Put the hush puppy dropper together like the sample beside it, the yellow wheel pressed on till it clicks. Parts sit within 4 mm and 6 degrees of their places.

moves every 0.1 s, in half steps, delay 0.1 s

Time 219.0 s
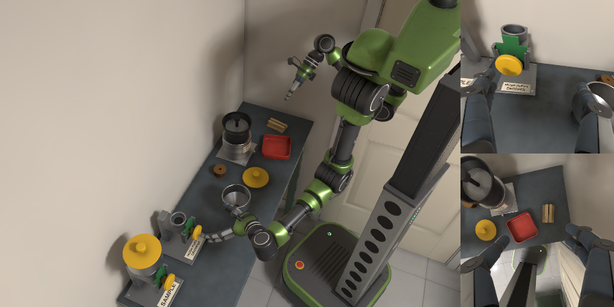C548 R569766580470594517548500588090t500446646i512553647m488553647e657759549 L495801441421549536539495592126t500574645i512427647m488426647e594761462

L536458596475496430500
L549470604474492433500
L561480607474490439500
L565492602475488449500
L566502589478488461500
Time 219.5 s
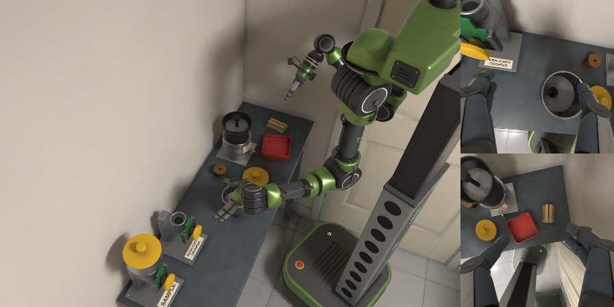C548 R569766580470594517548500588090t500446646i512553647m488553647e657759549 L502795459452585522533494594126t500575645i512426646m488426647e602760465

L555508565483488472500
L543510546489490482500
L526508524
hold
L506500505499500498500
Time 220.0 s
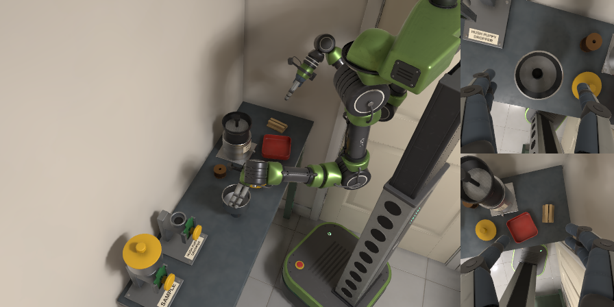C548 R569766580470594517548500588090t500446646i512553647m488553647e657759549 L513797472469595508525500597126t500575645i512426646m488426647e609759464

L504500501
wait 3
L502498499
hold
L500500500
hold
hold
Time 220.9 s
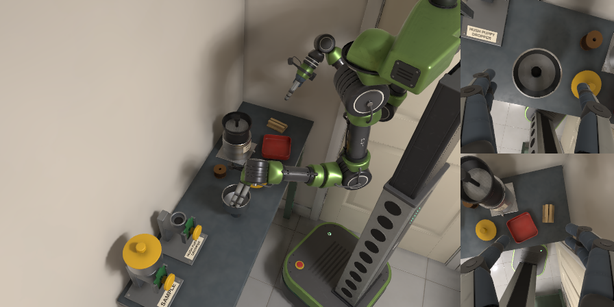C548 R569766580470594517548500588090t500446646i512553647m488553647e657759549 L513797472469595508525500597126t500575645i512426646m488426647e610759464

hold
L500508500t500496500i500503500m500504500
L496520501t500495502i500504502m500504501
L492542502t500497500i500502500m500502499
L488558503t500495502i500505502m500502501
L488566503t500500499i500500499m500500499
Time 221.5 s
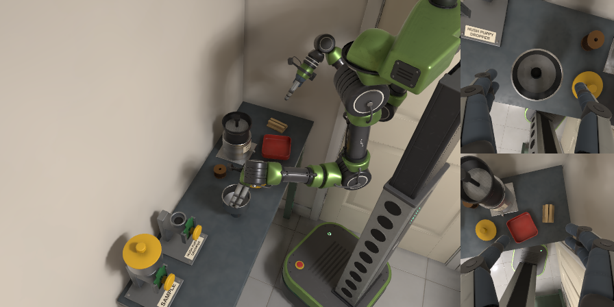C548 R569766580470594517548500588090t500446646i512553647m488553647e657759549 L512800473470595508525500597125t500571646i512429647m488430647e609759464

L488564503t500495501i500503501m500504501
L492552502t500503499i500498499m500498499
L496536501t500503499m500498499
Lm500498499
Lt500501499
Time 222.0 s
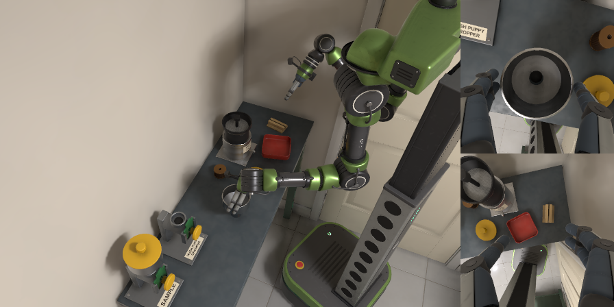C548 R569766580470594517548500588090t500446646i512553647m488553647e657759549 L510811473470595508525500597123t500571646i512431647m488430647e608760464

hold
L502500499t500496500i500503500m500504500
Lt500495500i500504500m500505500
Lt500495500i500504500m500505500
Lt500496500i500504500m500505500
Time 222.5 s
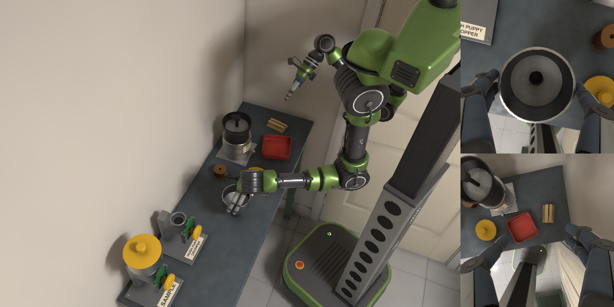C548 R569766580470594517548500588090t500446646i512553647m488553647e657759549 L510812473469595508525500597117t500567646i512433647m488434647e608760463

Lt500495500i500504500m500505500
Lt500495500i500504500m500504500
Lt500501500i500503500m500504500
Li500503499m500499500
Li500504499m500499500
Li500504500
Lt500493501i500503501m500506501
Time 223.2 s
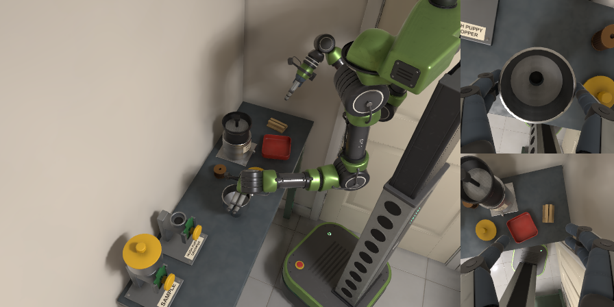C548 R569766580470594517548500588090t500446646i512553647m488553647e657759549 L510812473469595508525500597110t500566645i512440646m488438647e608760464

Lt500485503i500508502m500511502
Lt500480503i500513502m500515502
Lt500482502i500514502
Li500516501m500516501
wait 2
L502494499
L502488499500498500500
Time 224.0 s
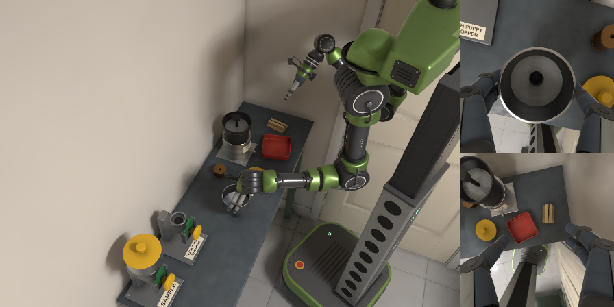C548 R569766580470594517548500588090t500446646i512553647m488553647e657759549 L510812473469595508525500597105t500562646i512441647m488440647e608760464

L497472497
L491456492500494500500
L478434483500492500500
L465416475500486500500
L448400463500482500500
